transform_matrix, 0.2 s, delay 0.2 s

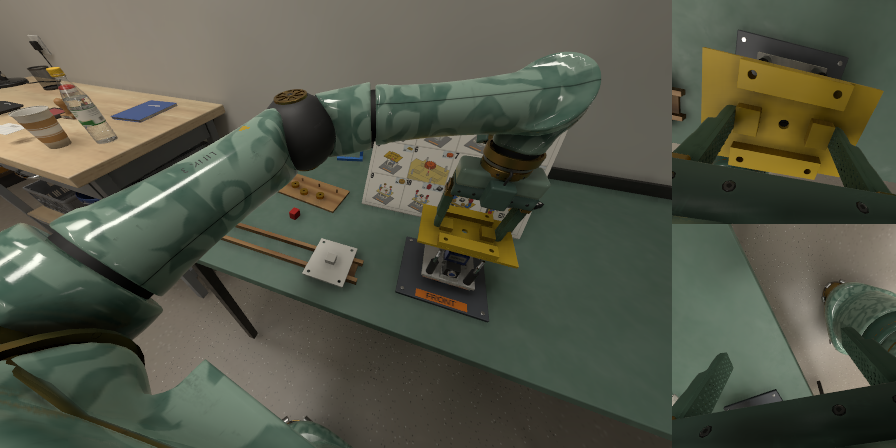R 387 -351 198, 1 0 -100, -100 5 -1, 110. L 548 -38 150, 0 0 -100, 14 -99 0, 91. Base. Head 29 46. Camera 185 38 445, 61 33 -72, 48 -88 0
right matrix: -0.049 -0.999 0.006 0.387 -0.999 0.049 0.002 -0.351 -0.002 -0.006 -1.000 0.198; gripper: 0.110
left matrix: 0.990 0.138 -0.001 0.548 0.138 -0.990 0.001 -0.038 -0.001 -0.001 -1.000 0.150; gripper: 0.091
base: 0.000 0.000 0.000
head: 0.499 0.799

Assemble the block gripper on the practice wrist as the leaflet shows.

left matrix: 0.991 0.137 0.000 0.547 0.137 -0.991 0.001 -0.039 0.000 -0.001 -1.000 0.141; gripper: 0.081
head: 0.498 0.800
